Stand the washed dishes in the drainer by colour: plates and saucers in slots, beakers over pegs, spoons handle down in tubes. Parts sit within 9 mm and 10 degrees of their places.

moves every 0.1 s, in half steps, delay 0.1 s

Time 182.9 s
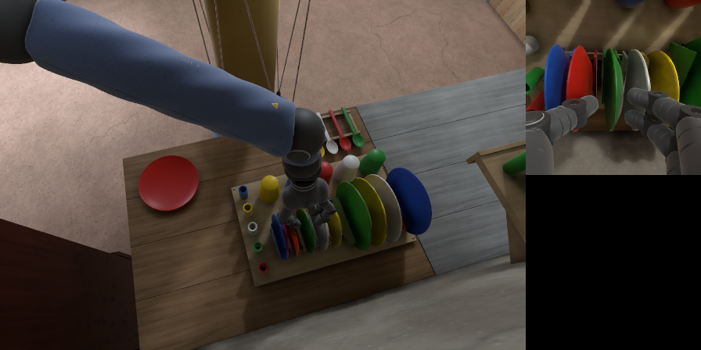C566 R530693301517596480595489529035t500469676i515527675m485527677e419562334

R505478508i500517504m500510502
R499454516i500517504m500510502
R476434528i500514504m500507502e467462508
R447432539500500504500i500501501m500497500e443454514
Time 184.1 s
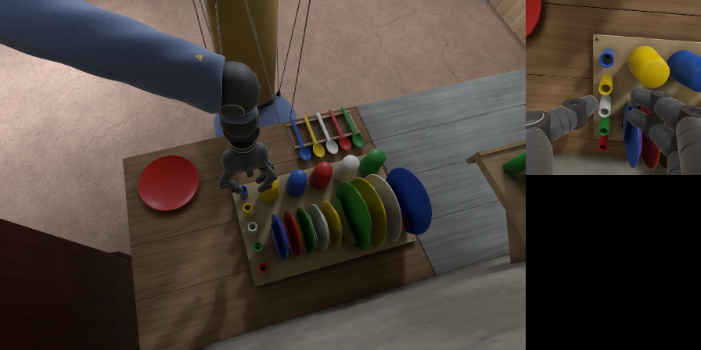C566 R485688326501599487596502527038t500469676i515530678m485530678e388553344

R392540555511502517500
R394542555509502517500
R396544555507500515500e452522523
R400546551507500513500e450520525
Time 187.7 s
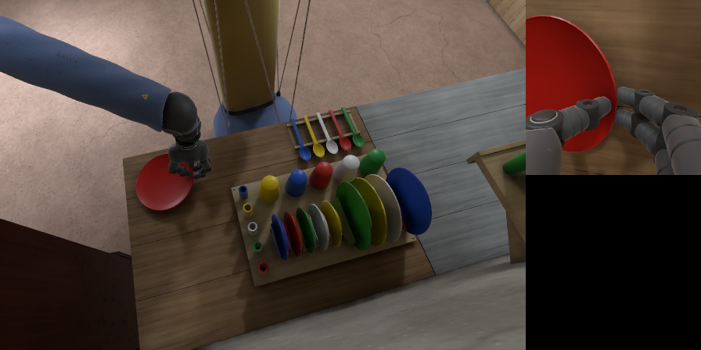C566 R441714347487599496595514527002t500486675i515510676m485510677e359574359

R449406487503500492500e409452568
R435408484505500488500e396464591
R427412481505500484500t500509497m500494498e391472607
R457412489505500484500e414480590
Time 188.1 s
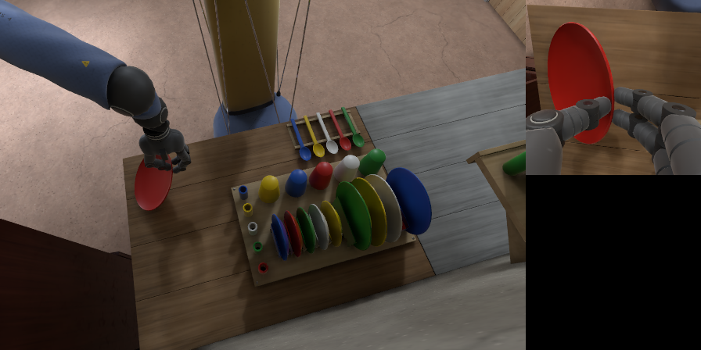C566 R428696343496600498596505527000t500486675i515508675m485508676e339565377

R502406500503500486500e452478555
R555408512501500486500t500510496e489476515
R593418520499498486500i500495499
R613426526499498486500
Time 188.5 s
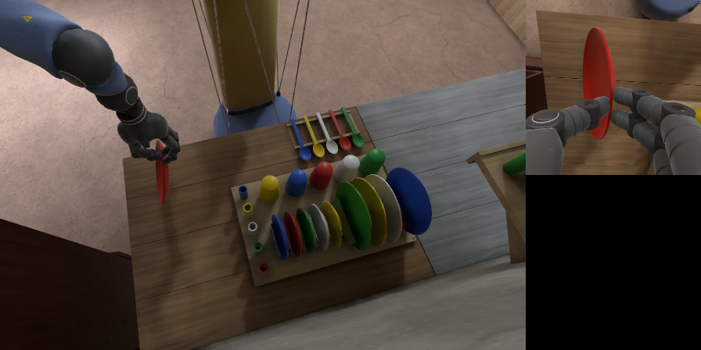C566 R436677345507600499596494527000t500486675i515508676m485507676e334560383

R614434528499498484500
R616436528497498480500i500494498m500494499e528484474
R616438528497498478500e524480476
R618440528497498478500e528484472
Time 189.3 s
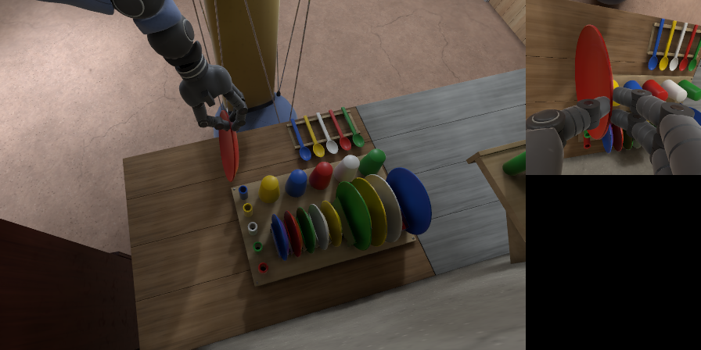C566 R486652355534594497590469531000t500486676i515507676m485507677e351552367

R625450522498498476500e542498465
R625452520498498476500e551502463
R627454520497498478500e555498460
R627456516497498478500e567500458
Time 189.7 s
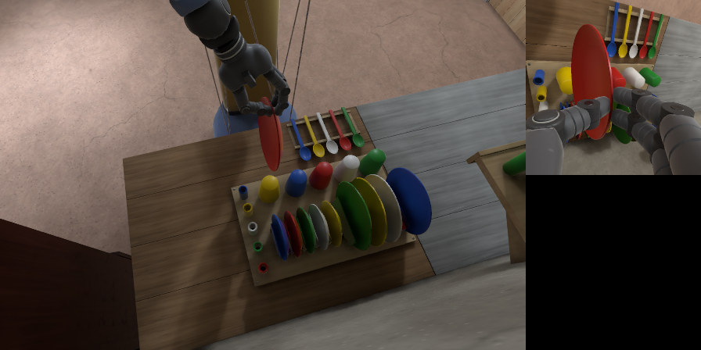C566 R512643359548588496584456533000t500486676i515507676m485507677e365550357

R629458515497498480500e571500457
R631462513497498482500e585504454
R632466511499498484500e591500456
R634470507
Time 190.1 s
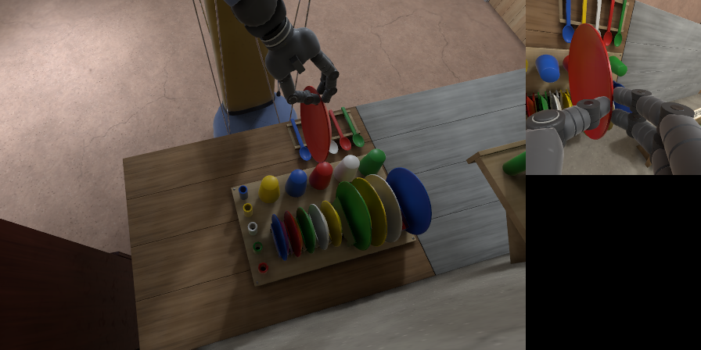C566 R540635362558582496577447535000t500486676i515507676m485507677e385548346

R634476503498500494500
R637486495e625496460
R635498485e623502466
R622518472e610518473
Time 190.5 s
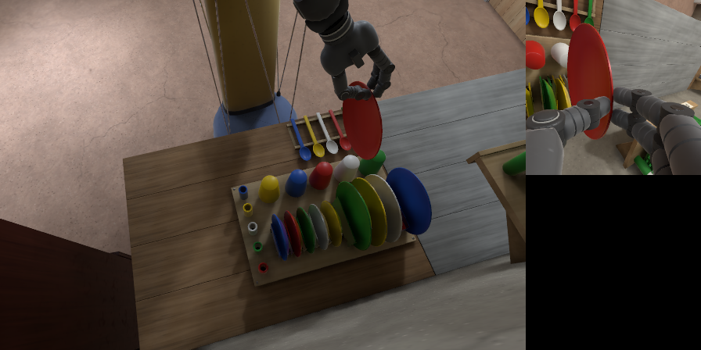C566 R568632360559581496576446536000t500486676i515508676m485507677e413546337

R607538459e590534480
R573548455e557540488
R539544460
R514526475
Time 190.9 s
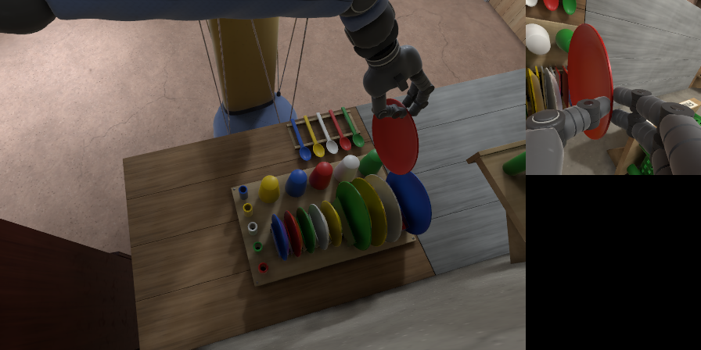C566 R584641352559580496576446536000t500486675i515508676m485507677e427551334

R505510492
hold
hold
hold
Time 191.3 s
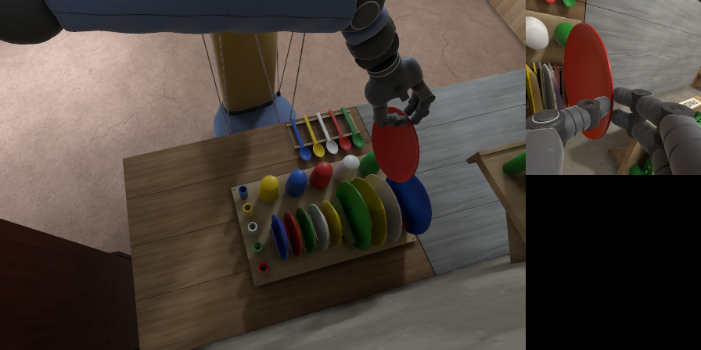C566 R585642350560580495576445536000t500486675i515508676m485507677e428553334

hold
hold
R500500502
hold
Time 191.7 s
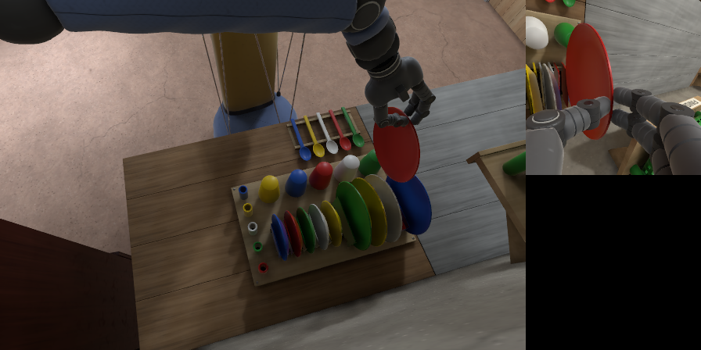C566 R585643350560580495576445536000t500486675i515508676m485507677e428553334

hold
hold
R509514479
R517530453500500498500t500510496i500495499m500495498
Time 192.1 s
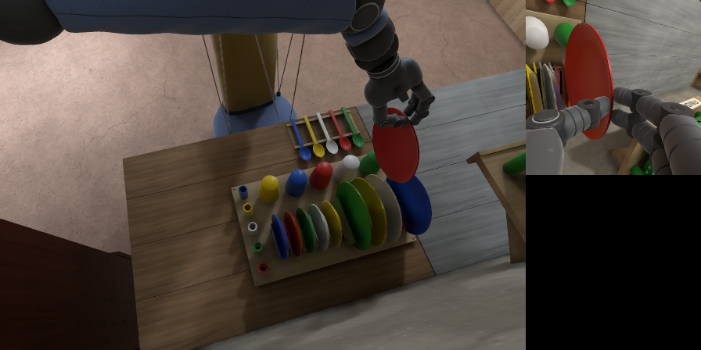C566 R585644349560580495576446536000t500486675i515508676m485507677e428554334

R522544435t500509497i500496499e506540496
R523548431500498498500t500508497m500496498e510538497
R522544435500498498500e512536497
R520540445i500496499e508532499
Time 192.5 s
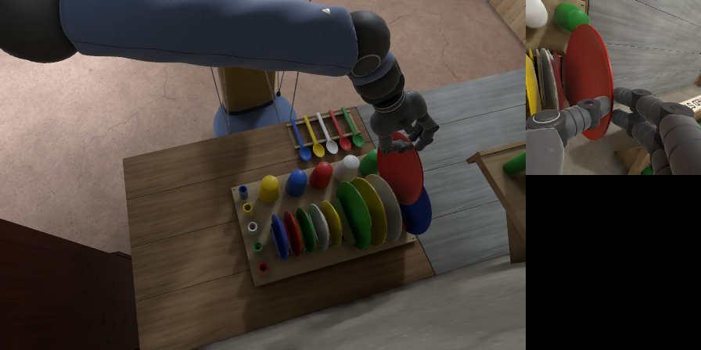C566 R590654334561579497575444536000t500486676i515508677m485507677e431562333

R513534463t500507497m500496499
R505536480t500508497
R503530486
R501536486
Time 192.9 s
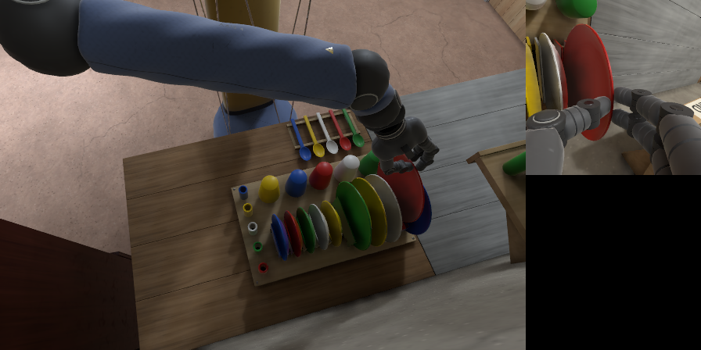C566 R591662328561579497574444536000t500486676i515508677m485507677e432567333

R503530486495502508500i500495498m500495498
R505526490495504518500e550484497
R510522495492508528500
R512522497490508533500
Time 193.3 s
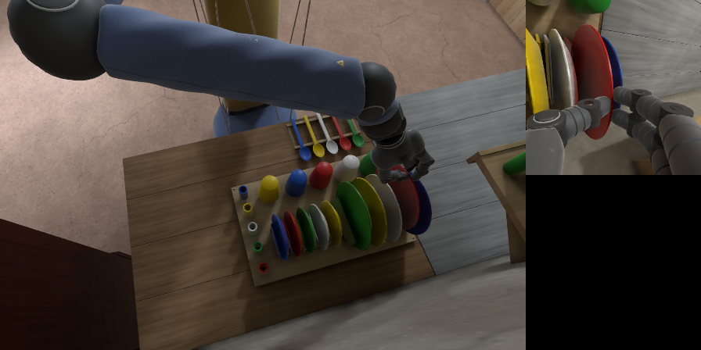C566 R592668325552585493581453536000t500486676i515508677m485507677e442565333

R512522495489508537500
R513520493489508537500e625456514
R511522493487510537500e631460521
R510522495487510537500e633474527
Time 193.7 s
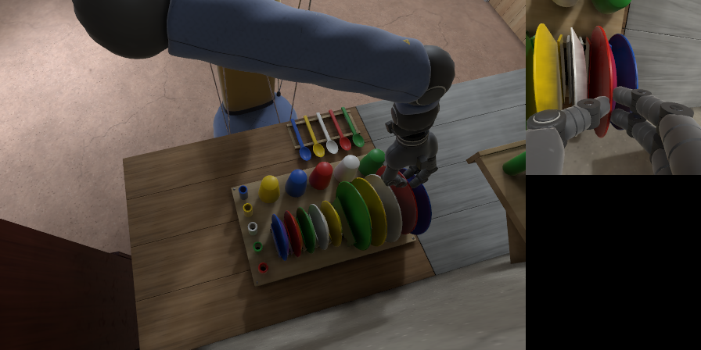C566 R593674322529594484592478533000t500486677i515508677m485507677e466557335

R510512499492506526500e593492520
R506510500497504514500e553500514
R500502500498502506500e522504505
R498500502e514506503
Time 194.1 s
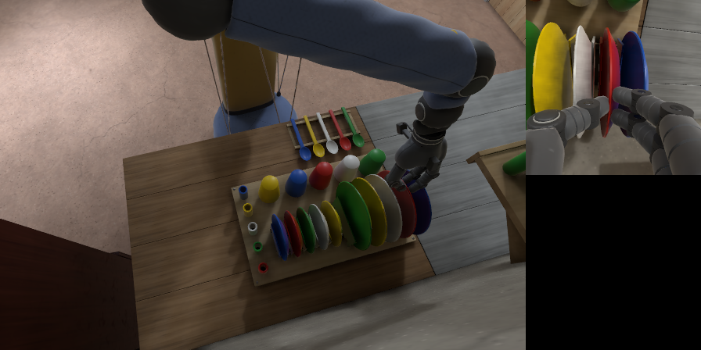C566 R595677322517596480595490531000t500485677i515508677m485507677e478555338

hold
hold
Rt500507497i500497499m500497499
Rt500502499i500499500m500499500
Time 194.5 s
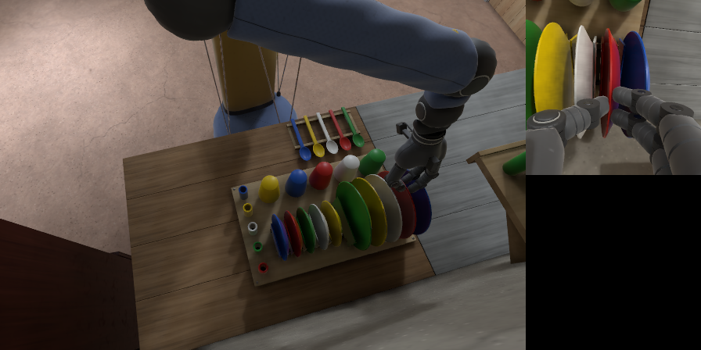C566 R595677322516596479595490531000t500485677i515508677m485507677e478555338

Rt500499500i500501500m500501500
Rt500498500i500502500m500502500
Rt500497500i500504500m500504500
Rt500496499i500505500m500505500
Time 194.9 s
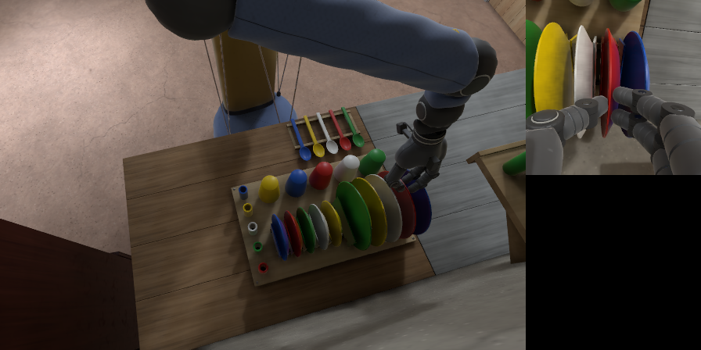C566 R594677321516596479595491531004t500482677i515510677m485509677e478555338

Rt500489500i500514501m500515501
Rt500487500i500518501m500518501
Rt500490500m500515501
Rm500509500
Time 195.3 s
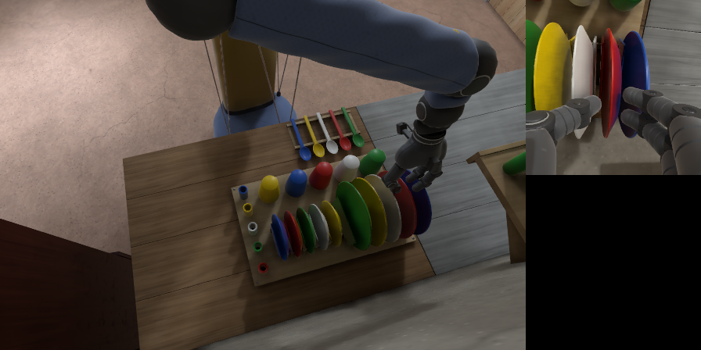C566 R594677321516596479595491530031t500470677i515524677m485524677e478555338

Ri500507501m500508501
Ri500507501m500507501
R504494504m500507501
R501470510i500507501m500507501
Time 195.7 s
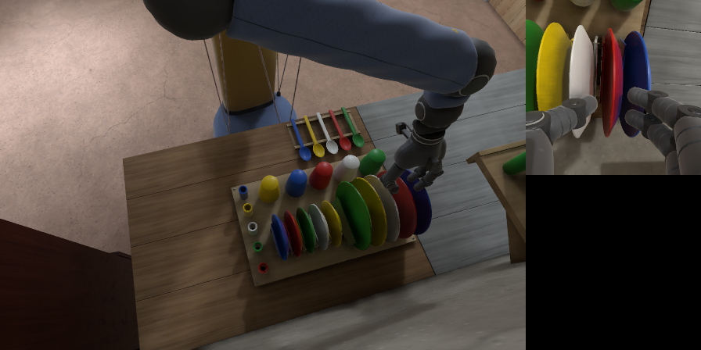C566 R594676321516596479595491530036t500468677i515527677m485527677e478555338

R495446522m500507501
R481440549502500502500i500502501m500502501
R468458582504500504500i500498500m500498500e482472499
R465498606510500507500i500497500e496494500
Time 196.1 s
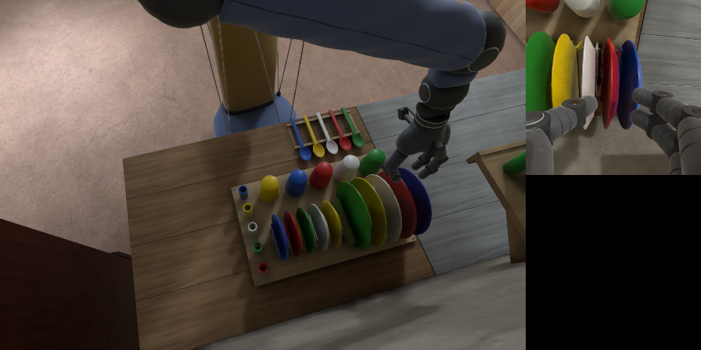C566 R590667331516597480595491530041t500468677i515532678m485532679e474548338

R464536618515500509500e504524498
R464564620519500511500m500498500e508546497
R464570618521502513500
R464574616523502514500
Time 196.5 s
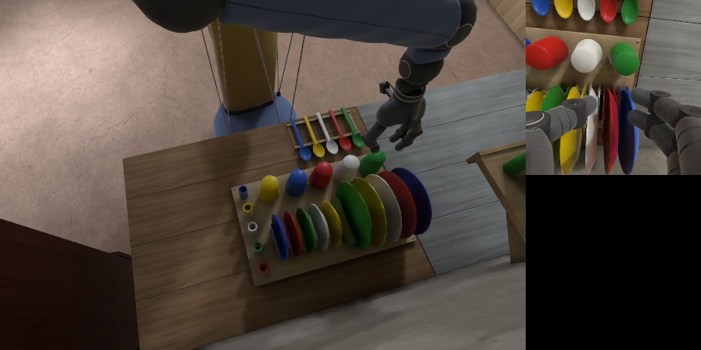C566 R582677355509599492596494529039t500468677i515530678m485530678e476555337

R464576616523502514500
R462580612521500513500e518572503
R465582610519500511500e522570505
R469586604515500509500e518574507
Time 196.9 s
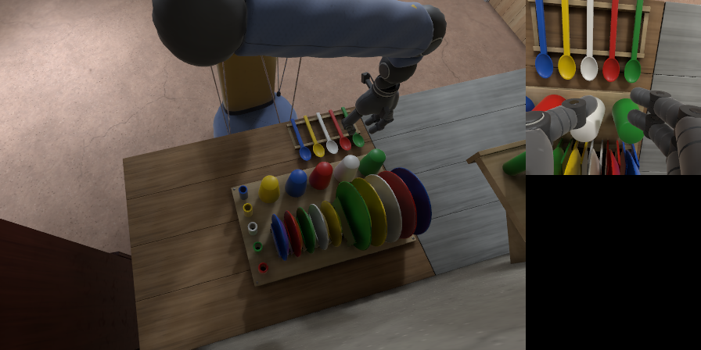C566 R574694379500600506596499528039t500468677i515530678m485530678e480569338

R472586592512502507500e517578509
R480572567
R487552541
R495528520
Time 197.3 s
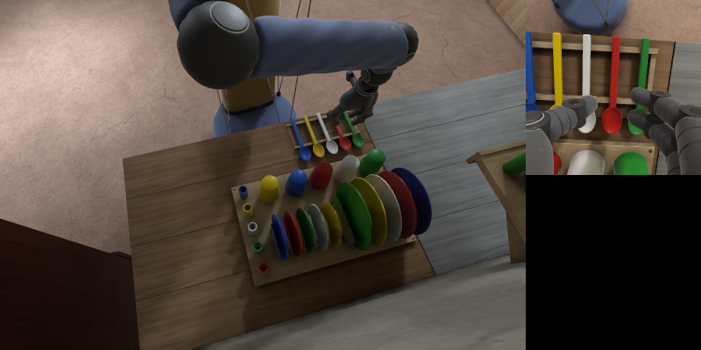C566 R569710393497599511596500527039t500468677i515530678m485529678e482582340

hold
hold
hold
R501518508t500505500i500495500m500494500
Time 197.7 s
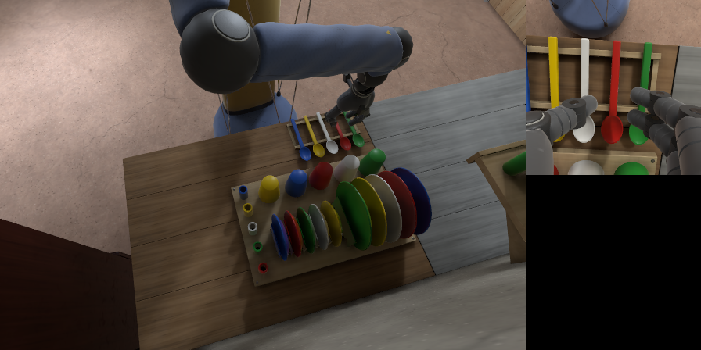C566 R569711394497599511596500527039t500468677i515530678m485529678e482583340

R499538512
R499548514t500505500i500495500m500494500
R501546512t500505500i500495500m500494500e506528506
R501544510t500505500i500495500m500494500e506526506
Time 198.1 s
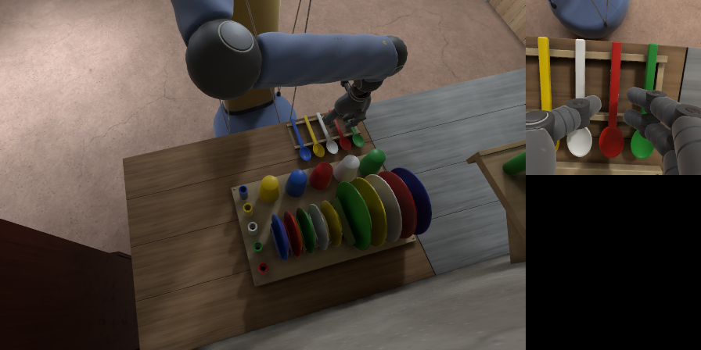C566 R569720396497599512596500527026t500474677i515524678m485523678e484590341

R500534506t500505500i500495500m500494500
R500518506t500505500i500495500m500494500
R500506504t500505500i500495500m500494500
Rt500505500i500495500m500495500
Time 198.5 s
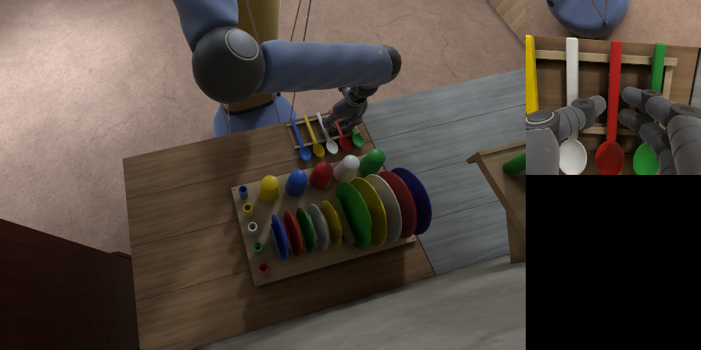C566 R569725397497599511596500527014t500481677i515518678m485516678e485593342

Rt500505500i500495500m500494500
Rt500501500i500494500m500499500
Rt500503499i500498499m500497499
Rt500507497i500496498m500495498
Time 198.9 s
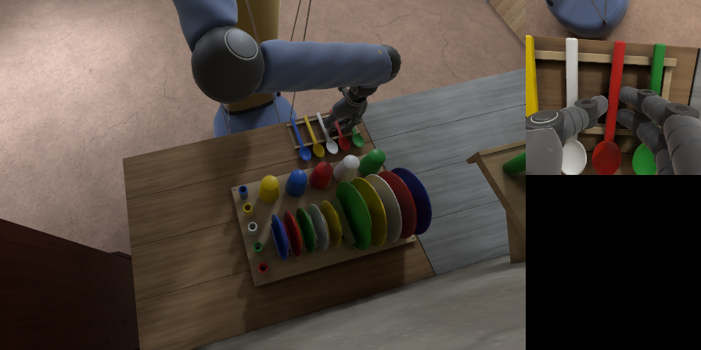C566 R569725397497599511596500527010t500482677i515515679m485514679e484593342

Rt500511496i500494497m500492497
Rt500510496i500493497
Rt500510496i500492497m500491497
hold
hold
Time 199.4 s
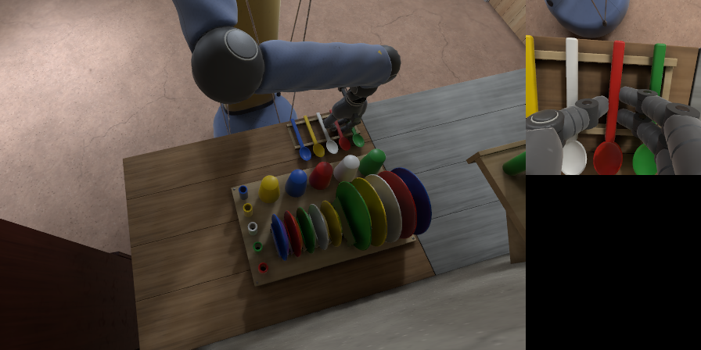C566 R569725397497599511596500527008t500484677i515515678m485514678e484593342

R500476500
R498450500
R496424496
R489412487500498500500e479438485
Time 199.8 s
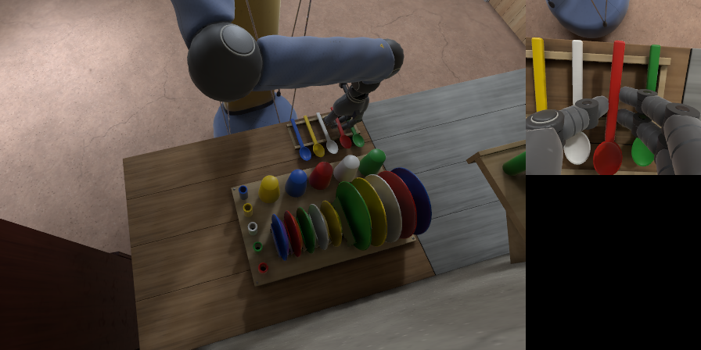C566 R568717396497599511596500527008t500484677i515515678m485514678e483587340

R470404462494492494500
R448404438487484485500
R431418421481478481500
R426432413479476477500e351436474
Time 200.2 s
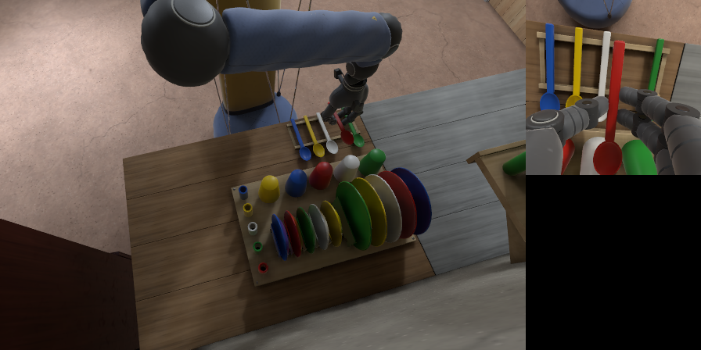C566 R558698384506600503593493537008t500484677i515515678m485514678e464571335

R428448413480476477500
R431458417478476476500e346452494
R437468426478476476500e347466504
R443472430480476477500e343488512
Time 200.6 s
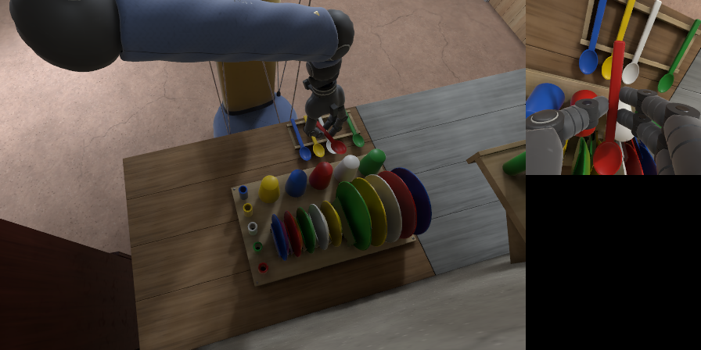C566 R544688365524597491582485554008t500484677i515515678m485514678e433560333

R444480434482476477500e330516523
R444476432480478477500e332518531
R444484434480478477500e333526543
R446486434480478477500
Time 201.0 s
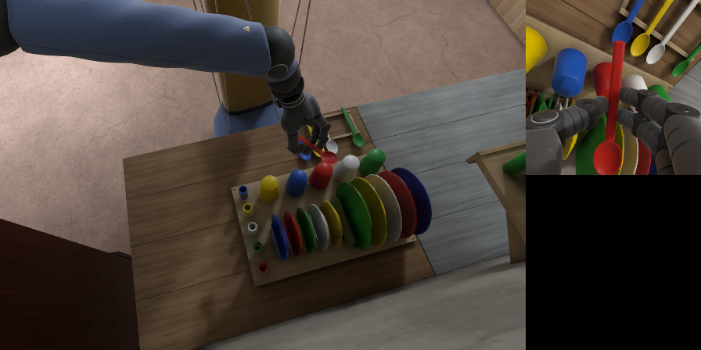C566 R533684351542589484569481570008t500484677i515515678m485514678e399563339

R446488432480476477500
R443490430480476477500
R439490422478474472500e352538582
R432492409476472468500e364536587
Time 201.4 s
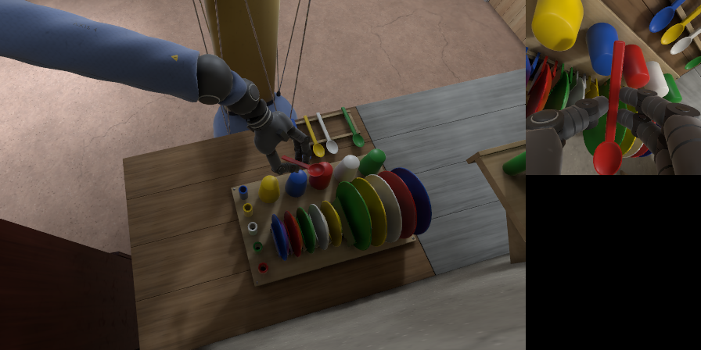C566 R521682335560578481551481584008t500484677i515515678m485514678e369570353

R425496397474470466500e380534584
R419500390472468466500e409536572
R419502386472468468500e440532552
R424508383476472470500e470526528
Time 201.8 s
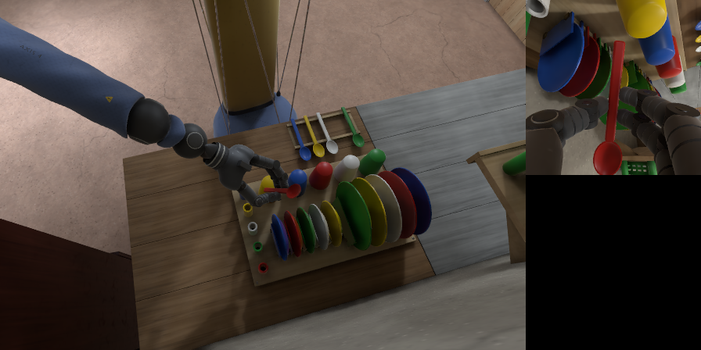C566 R505681312580558484527490596008t500484677i515515678m485514678e350576367

R430518385478476472500
R435526387481480479500
R447532396487486483500
R469534422493494491500
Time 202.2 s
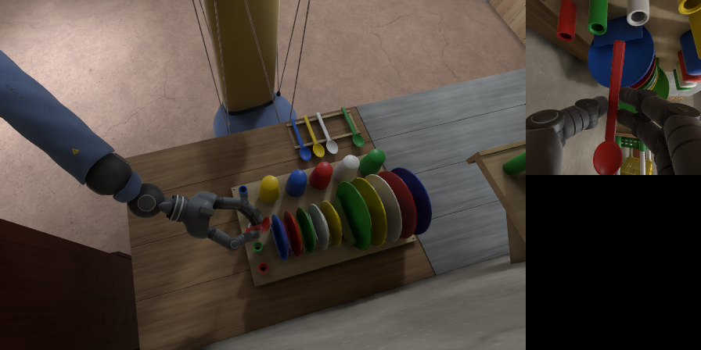C566 R492685288590542491511499599008t500484677i515515678m485514678e351582366

R487532453
R499514480
R502502498500502500500
R502496504
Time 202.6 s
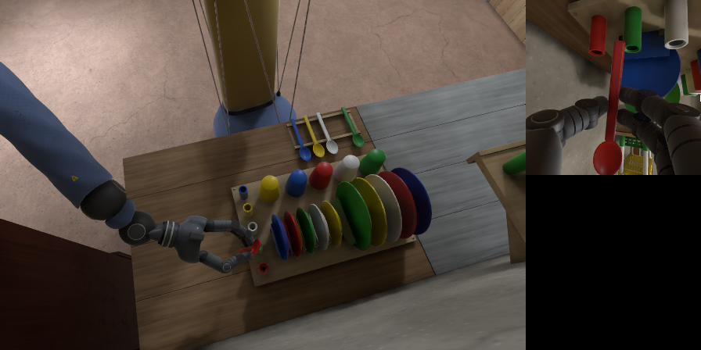C566 R490690282591541491510500599008t500484677i515515678m485514678e355586364

hold
R504498500498500498500
R509496493497500492500
R515496483495500482500
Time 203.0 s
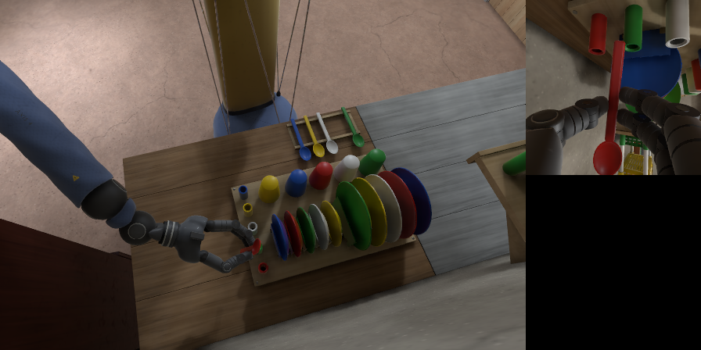C566 R490690281592539490510501599008t500484677i515515678m485514678e355587364

R524496474494500472500e535568488
R532496466492500463500e549584485
R534500468492500465500e555588486
R532506478492500473500e551588493
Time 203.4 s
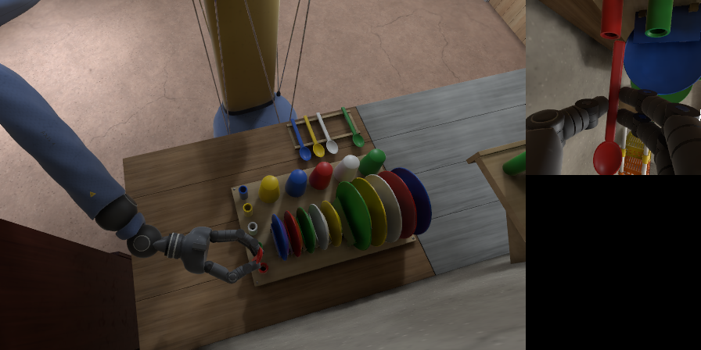C566 R496690274598518490509503600008t500484677i515515678m485514678e364601361

R521512489495500484500e536566498
R508518501
R502518502
R500518504
